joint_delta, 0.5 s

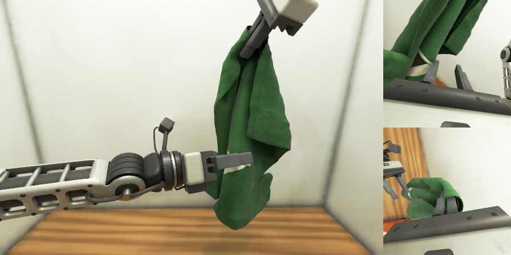R joints 143 33 -95 73 -70 80 -52, 512 -136 1378, 68 29 -67, 70 1 71, 3. L joints 94 32 -91 108 -103 -2 40, 449 -115 1167, 23 -97 3, -89 -20 40, 40. Torso joints 389. Base. Head -3 14. Camera 133 -5 1313, 97 -5 -25, -5 -100 0

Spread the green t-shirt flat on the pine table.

R500500500500500500500503 L416492536513555397512500 B500500500
